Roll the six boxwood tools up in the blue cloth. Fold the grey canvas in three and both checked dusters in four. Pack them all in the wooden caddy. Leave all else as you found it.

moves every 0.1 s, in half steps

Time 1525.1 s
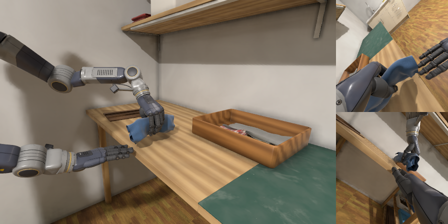C515 R453594389541586531568448552028t555604574i527644597m504650606r483645598l460623585e360536311 L487566413505600502436502577005t515464625i521443626m504444625r487449622l472448610e393519440

hold
hold
hold
hold
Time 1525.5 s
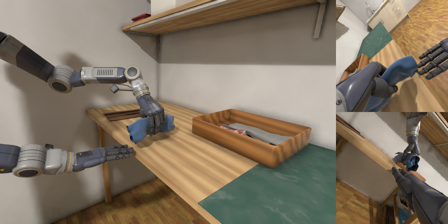C515 R453594389541586531568448552028t555604574i527644597m504650606r483645598l460623585e360536311 L487566413505600502436502577006t515465625i521443626m504444625r487449622l472447610e393519440

hold
hold
hold
hold
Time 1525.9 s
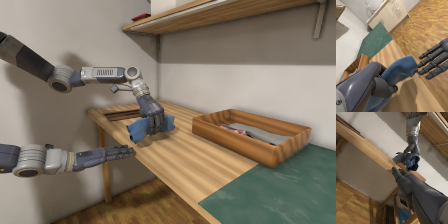C515 R453594389541586531568448552028t555604574i527644597m504650606r483645598l460623585e360536311 L487566413505600502436502577006t515465625i521443626m504444625r487449622l472447610e393519440

hold
hold
hold
hold
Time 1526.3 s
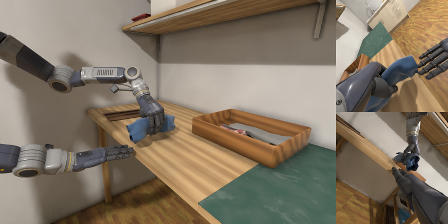C515 R453594389541586531568448552028t555604574i527644597m504650606r483645598l460623585e360536311 L487566413505600502436502577006t515465625i521443626m504444625r487449622l472447610e393519440

hold
hold
hold
hold
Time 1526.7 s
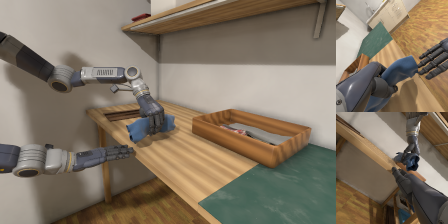C515 R453594389541586531568448552028t555604574i527644597m504650606r483645598l460623585e360536311 L487566413505600502436502577006t515465625i521443626m504444625r487449622l472447610e393519440

hold
hold
hold
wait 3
Rm500499500
